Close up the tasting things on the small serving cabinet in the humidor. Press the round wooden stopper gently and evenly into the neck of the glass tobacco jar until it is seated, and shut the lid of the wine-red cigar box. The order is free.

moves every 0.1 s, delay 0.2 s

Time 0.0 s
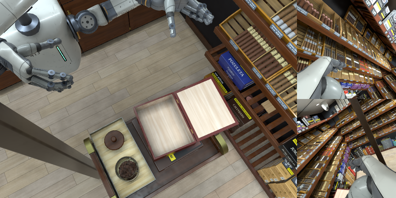C568 R449629330587536533536499407096t515488623i521606624m504606625r487607622l472604602e366657298 L532637361543521412410503457096t515512623i521394624m504394625r487393622l472396602e503678437

hold
R500497500 L500497500e500497500
R500490500e500490500 L500490500e500490500
R500482500e500483500 L500482500e499482501
R500477500e500478501 L500477500e495472506
R500475500e501477501 L500475500e492467510
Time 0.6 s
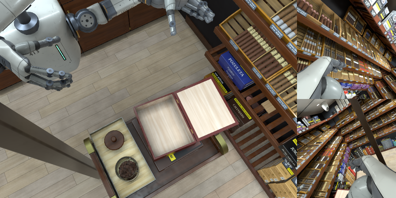C568 R449625330587536533536499407096t515488623i521606624m504606625r487607622l472604602e366653298 L532633361543520412410503457096t515512623i521394624m504394625r487393622l472396602e503673437

R500478500e501479500 L499477500e496474504
R500482500e500481499 L500482500e503485496
R500490500e498487498 L501490499e509499488
Le507503491
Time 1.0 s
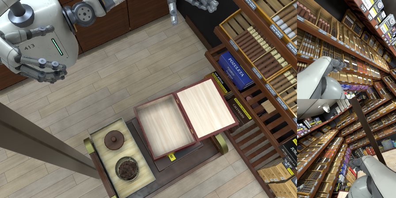C568 R448615330587536533536499407096t515488623i521606624m504606625r487607622l472604602e366644298 L532623361543521412410503457096t515512623i521394624m504394625r487393622l472396602e501662439

L500501500
hold
hold
hold
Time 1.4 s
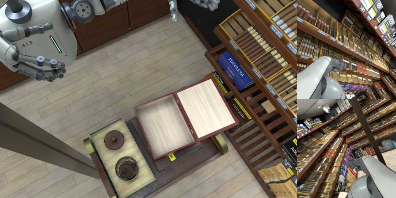C568 R448614330587536533536499407096t515488623i521606624m504606625r487607622l472604602e366642298 L532622361543521412410503457096t515512623i521394624m504394625r487393622l472396602e503663436

Lm500501500
Li498500500m500515500r500508501l500501501
Li496500500m500547485r500538496l502520507
Li495500500m501556465r502563471l505552499
Li496500500m502544453r502555450l507563472
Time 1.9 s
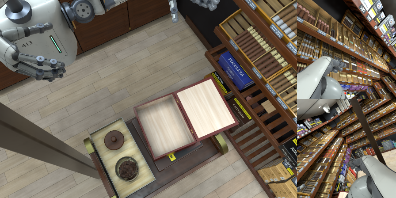C568 R448614331587536533536499407096t515488623i521606624m504606625r487607622l472604602e366642298 L532622361543521412410503457094t515512623i519394624m504412624r487405623l472400605e503663436

Lm502519463r502529451l505543452
Lr501506471
Ll500500480
Lm500500498r501499497
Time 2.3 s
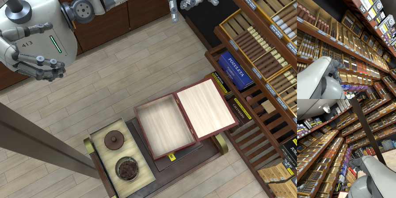C568 R448614331587536533536499407096t515488623i521606624m504606625r487607622l472604602e366642298 L532622361543521412410503457072t515512623i515395624m506456576r489460570l478462565e503663436

L503506500500500502500t500489501i500517501l501500498
L508518499501499505500r500500499
L513530499502498508500t500487501i500515501
L517541500502498511500t500488500i500506500
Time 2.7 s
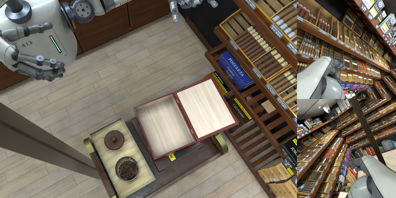C568 R448614331587536533536499407096t515488623i521606624m504606625r487607622l472604602e366642298 L533626361542523412410500457057t515504624i515409625m506456574r490459567l479461560e506668432

L518547503501498511500t500497500i500504500
L518550506501498511500t500488500i500514499m500500498r500500498l500500498
L517552508501498511500t500495500i500503500m500501500r500499500l500500499e487545490
L516551509501498510500t500487500i500510500m500500499r500500499e483542496
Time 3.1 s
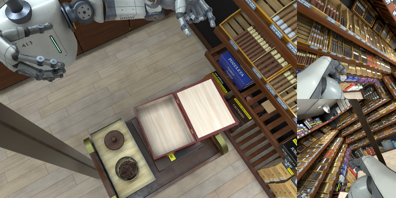C568 R448614330587536533536499407096t515488623i521606624m504606625r487607622l472604602e366642298 L541645362540531414412486454044t515495624i515417625m506456574r490460566l479461559e506689419

L515551511501498510500t500499500i500495501m500500501r500500501l500500501e480540497
L513550511500498510500t500501500i500496500e478536498
L513551512500498509500e475535500
L512551512500499509500e474531502
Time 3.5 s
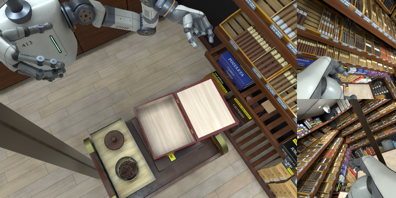C568 R448614330587536533536499407096t515488623i521606624m504606625r487607622l472604602e366642298 L547668367536537415416473452035t515488625i515419626m506456574r490460566l479461559e498707417

L512551512500499509500
L511551512500498508500
L510551512500498508500
L510551512500498508500
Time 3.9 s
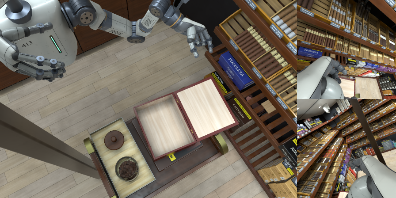C568 R448614331587536533536499407096t515488623i521606624m504606625r487607622l472604602e366642298 L552691372533541415421463451038t515490625i515417625m506456574r490460566l479461560e486720418

L510551512499498507500e476514504
L510552511499498507500
L509551510499499507500
L509552510499499507500
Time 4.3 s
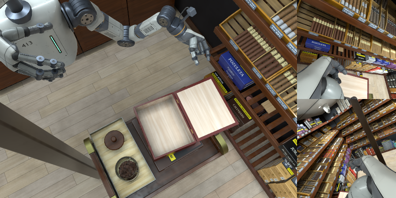C568 R448614331587536533536499407096t515488623i521606624m504606625r487607622l472604602e366642298 L557714377530544415427453450038t515490625i515417625m506456574r490460566l479461560e475727419

L508551508499498506500
L508551506499498506500
L508546504499498505500
L506539503499499504500
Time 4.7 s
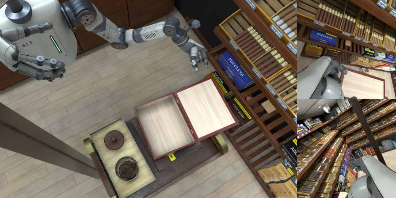C568 R448614330587536533536499407096t515488623i521606624m504606625r487607622l472604602e366642298 L561739381527545415434445450038t515490625i515417625m506456574r490460566l479461560e469730418

L505530502499499504500
L504523501499499503500
L502514500
L501506500
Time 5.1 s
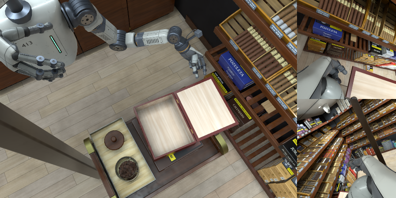C568 R448614330587536533536499407096t515488623i521606624m504606625r487607622l472604602e366642298 L562751382526545414437441450038t515490625i515417625m506456574r490460566l479461560e468731417

hold
hold
hold
L502505494
L504509487
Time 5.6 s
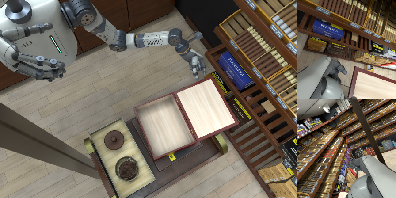C568 R448614330587536533536499407096t515488623i521606624m504606625r487607622l472604602e366642298 L563752382526545415437441450038t515490625i515417625m506456574r490460566l479461560e468731417

L505509484
L505506484
L504503489
L502500493t500495500i500505500
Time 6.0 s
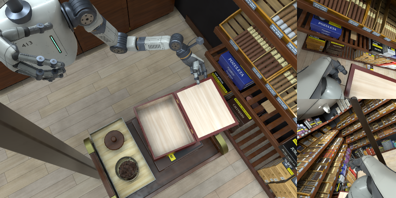C568 R449614330587536533536499407096t515488623i521606624m504606625r487607622l472604602e366642298 L565756375526545415437441450038t515490625i515417625m506456574r490460566l479461560e470731413

L501493498501501498500
L499485500503503495500t500499500i500501500e499499508
L497478502506506491500t500492499i500507499m500500499r500500499l500500499
L495473502507508487500t501485498i501515498m500500497r500500497l501500497
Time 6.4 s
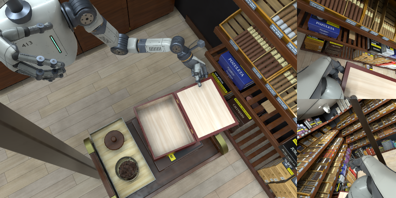C568 R449614330587536533536499407096t515488623i521606624m504606625r487607622l472604602e366642298 L565753374525546415434444450033t515486625i515420625m506456574r490460566l479461560e470731413

L492471501507509486500t501478496i502522496
L488471500507509486500t500504501i500496501m500500501r500500501l500500501
L486472498507510486500i499488502l500500502
L485473496506510486500t499514502i498483502
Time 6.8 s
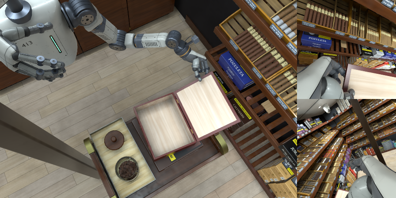C568 R449614330587536533536499407096t515488623i521606624m504606625r487607622l472604602e366642298 L562741375525550417419464454010t516470622i516435623m506456572r490460564l479461557e467731419

L484472494506510486500i499491500m500500501
L482471493506511486500t500497500i500499500
L480472491506511486500t500488498i501511499m500500499r500500499
L479474490505511487500t501478496i502523497m500500497r500500497l500500498
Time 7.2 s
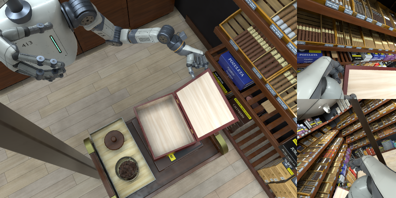C568 R449614330587536533536499407096t515488623i521606624m504606625r487607622l472604602e366642298 L554728373523553418407487466032t515483624i514417625m506456574r490460566l479461559e463730425

L476477487505513488500t503471492i504530493l501500497
L475481486506514489500t502477493i503524493m500500497r500500497
L473488485506514490500t499514503i499491502m500500502r500500502l500500502
L472491483506515490500t498520505i498485504r500500502l500500502
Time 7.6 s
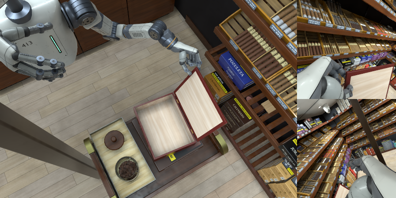C568 R448614330587536533536499407096t515488623i521606624m504606625r487607622l472604602e366642298 L544719368518556419402507483000t517460620i517441622m506456571r490460563l479461557e460729431

L472496482506515491500t498523504i498483504m500500502
L473499482506515492500t499509501i499493501m500500502r500500501l500500501
L473502482507514491500t500501500i500501500r500500501
L473505482507514490500t500501500i500499500
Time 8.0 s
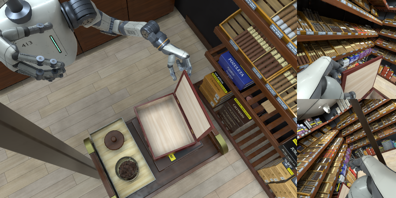C568 R448614330587536533536499407096t515488623i521606624m504606625r487607622l472604602e366642298 L531716360509562422403522507026t515481625i515425626m506457573r490460565l479461559e457727437

L472510482507513490500t500506500i500494500
L471516482507512489500
L469522482507511487500
L468527482507510486500t500502500
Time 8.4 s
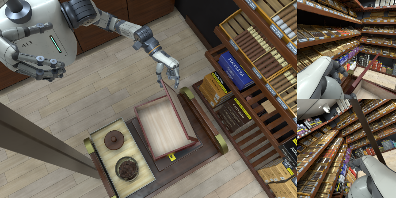C568 R448614330587536533536499407096t515488623i521606624m504606625r487607622l472604602e366642298 L519721353505569427411535528032t515485625i515421626m506457574r490460566l478461559e454726440

L469529483507509486500
L469531485507509487500
L471531486508510488500
L476529488509510489500
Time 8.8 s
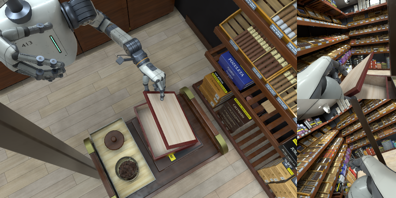C568 R448614331587536533536499407096t515488623i521606624m504606625r487607622l472604602e366642298 L505734346510575434425549544035t514488625i515420626m506457574r490460566l478461559e443726441

L482526492509509491500t501499500
L487522494508508493500t501498500
L492516496506507496500
L496512498505505498500
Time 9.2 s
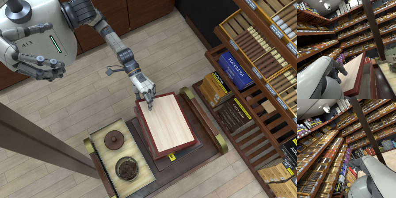C568 R448614330587536533536499407096t515488623i521606624m504606625r487607622l472604602e366642298 L496745342513581443440553560035t515488625i515420626m506457574r490460566l478461559e443725443

L499506500503502499500
Lt501498499
L500500500500500500500
hold
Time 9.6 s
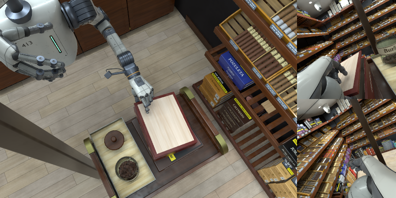C568 R448614330587536533536499407096t515488623i521606624m504606625r487607622l472604602e366642298 L495748342513583446444551565034t515487624i515420626m506457574r490460566l478461559e445724443

hold
L499501503
L498502506
L498503506t500500501
L499505504
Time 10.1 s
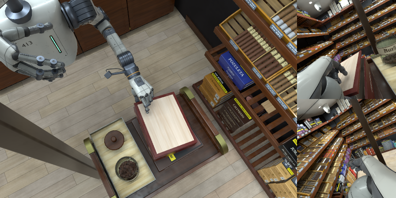C568 R448614330587536533536499407096t515488623i521606624m504606625r487607622l472604602e366642298 L495749343513583446444551565033t516486624i515420626m506457574r490460566l478461559e445723445

L499506502
L499505501t500499500
L499504501
L499504501
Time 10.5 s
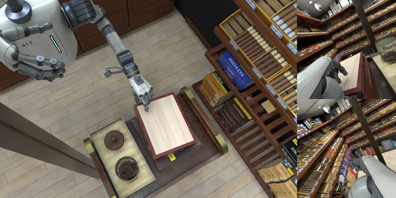C568 R449614330587536533536499407096t515488623i521606624m504606625r487607622l472604602e366642298 L494751344513583446444551565035t515487625i515420626m506457574r490460566l478461559e444723446

L500505501t499500500
L500505501
L500505501
L500505501t498503501
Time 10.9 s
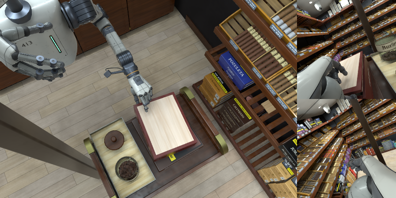C568 R448614331587536533536499407096t515488623i521606624m504606625r487607622l472604602e366642298 L494752345513583445444551565031t516484624i515420626m506457574r490460566l478461559e444722446

L499505502t498505501
L499504504
Lt498507500
L500500501t500501500
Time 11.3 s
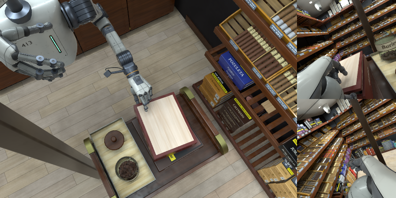C568 R448614331587536533536499407096t515488623i521606624m504606625r487607622l472604602e366642298 L493753346513583446444551565032t515485625i515420626m506457574r490460566l478461559e443721447

hold
Lt501498500
L500500500
Le510496505
Le517493509
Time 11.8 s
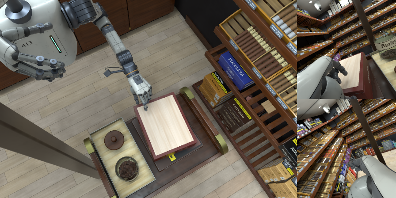C568 R448614330587536533536499407096t515488623i521606624m504606625r487607622l472604602e366642298 L493753346513583446444551565035t515487625i515420626m506457574r490460566l478461559e443721448

Le518492508
Le517492507
Le516492506
Le516492505
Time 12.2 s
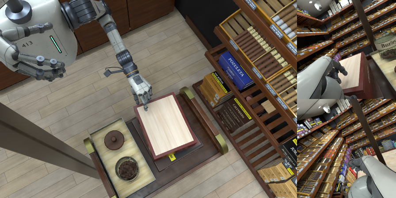C568 R449614331587536533536499407096t515488623i521606624m504606625r487607622l472604602e366642298 L494753346513583446444551565034t515487625i515420626m506457574r490460566l478461559e451718451

Le517491504
Le518491504
Le518491503
Le520490503
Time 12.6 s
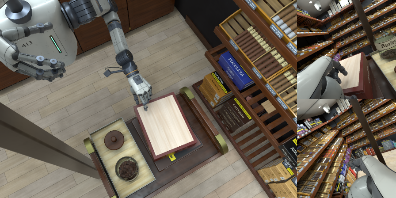C568 R448614331587536533536499407096t515488623i521606624m504606625r487607622l472604602e366642298 L494753346513583446444551565034t515487625i515420626m506457574r490460566l478461559e458714453

L499500500e521488502
Le523487501
Le525486499
Le528484497
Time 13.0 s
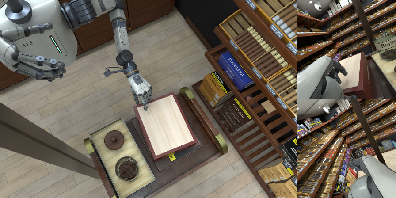C568 R448614331587536533536499407096t515488623i521606624m504606625r487607622l472604602e366642298 L493753346513583446444551565034t515487625i515420626m506457574r490460566l478461559e467709454

Lt500496500i500504500e528483496
L497496503498498502500t500494499i500506499m500500499e511489501
L492491508495495504500t500498500i500503500m500500499e490497509
L481486508492493506500t501492499i501508499
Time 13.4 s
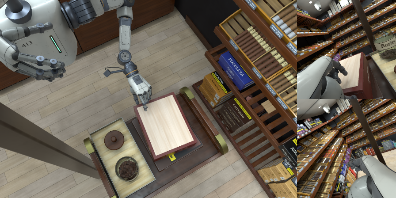C568 R449614330587536533536499407096t515488623i521606624m504606625r487607622l472604602e366642298 L493753346513583445444551565032t515485625i515421626m506457574r490460566l478461559e476703453

L471485503490493508500t500501500i500499500m500500501
L467488492490493510500m500500501
L467494481491493512500
L471498473493494513500e482530479
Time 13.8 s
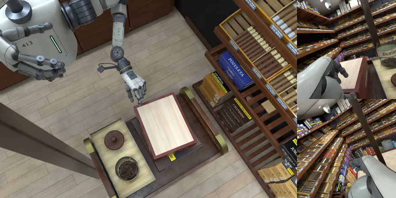C568 R448614331587536533536499407096t515488623i521606624m504606625r487607622l472604602e366642298 L482747347510576436430551550026t515481624i515425625m506457574r490460566l478461559e463708457

L475501470497495515500
L481502470501495516500
L485502472503495516500
L490502475505494514500
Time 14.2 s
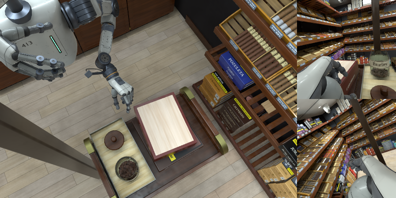C568 R448614331587536533536499407096t515488623i521606624m504606625r487607622l472604602e366642298 L470746334500573432416537540028t515483624i515423625m506457574r490460566l478461559e457721445

L493502477506492514500
L495501480506492512500
L497501483507492511500
L498501486506493509500e493511467
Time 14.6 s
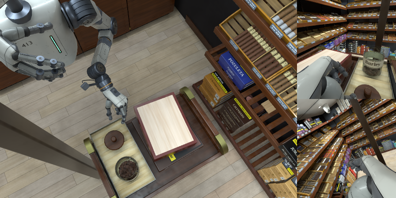C568 R448614330587536533536499407096t515488623i521606624m504606625r487607622l472604602e366642298 L466747326492577437407517534028t515483624i515423625m506457574r490460566l478461559e453731429

L498501488505494507500e500508472
L499501491504495505500e504504478
L500500493503496504500e505502483
Le503501491
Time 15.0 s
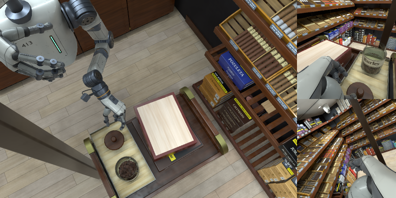C568 R448614330587536533536499407096t515488623i521606624m504606625r487607622l472604602e366642298 L465748320488581443403503525028t515483624i515423625m506457574r490460566l478461559e452735417

L500500499500499501500
hold
hold
L499510496
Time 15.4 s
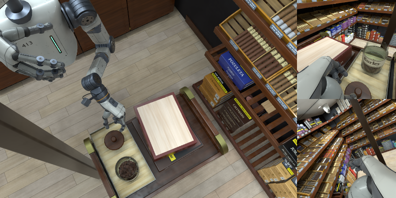C568 R448614330587536533536499407096t515488623i521606624m504606625r487607622l472604602e366642298 L465748318487582444403500523028t515483624i515423625m506457574r490460566l478461559e452735415

L497519491
L496523489e505500496
L496523489e512499494
L497524490e508499495
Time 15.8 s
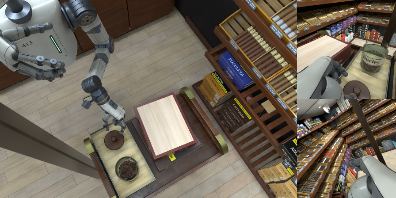C568 R448614331587536533536499407096t515488623i521606624m504606625r487607622l472604602e366642298 L464753316487582444403500523028t515483624i515423625m506457574r490460566l478461559e452735414

L498522492t500495500i500504500
L498517495
L499511497i500504500
L500506498
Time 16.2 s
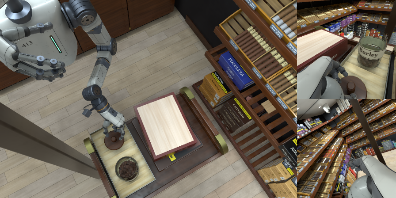C568 R448614331587536533536499407096t515488623i521606624m504606625r487607622l472604602e366642298 L462763312487582444403500523026t515481624i515425625m506457574r490460566l478461559e454735412

L500502499t500492499i500508499m500500498r500500498l501500499
Lt500498500i500502500m500500499r500499500l501500500
Lt501493499i501507499m500500498r500499498l500500498
Lt500498501i500503501m500500501r500500501l500500501
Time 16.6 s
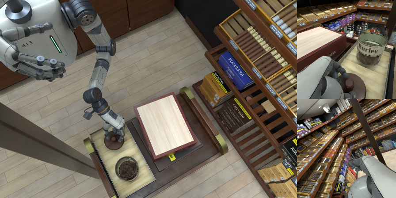C568 R448614330587536533536499407096t515488623i521606624m504606625r487607622l472604602e366642298 L462765311487582444403500523017t515475624i515430625m506457573r490460565l479461559e453735412

Lt500497500
Lt499498501i499502501
Lt500496500i500505500
Li500506500
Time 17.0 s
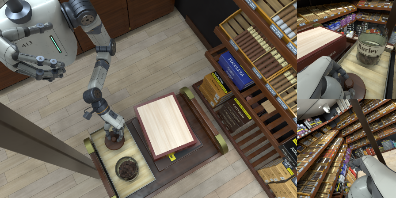C568 R448614330587536533536499407096t515488623i521606624m504606625r487607622l472604602e366642298 L462765311487582444403500523012t515472625i515434626m506457574r490460566l479461560e453735412

Lt500498499i500503499
Lt500492497i501509497m500500499r500500499l500500499
Lt501485496i502515495m500500497r500500497l501500497
Lt502481494i503517494
Lm500500497r500500497
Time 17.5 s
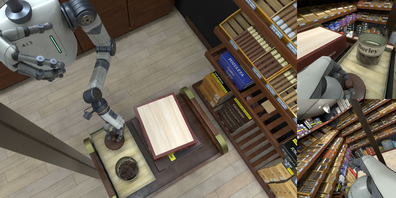C568 R448614330587536533536499407096t515488623i521606624m504606625r487607622l472604602e366642298 L462765311487582444403500523009t515471624i515437625m506457573r490460565l479461559e453735412

Lm500500497r500500497l501500497
Lt502483495m500500497
Lm500500497r500500497
Lm500500497r500500497l500500498
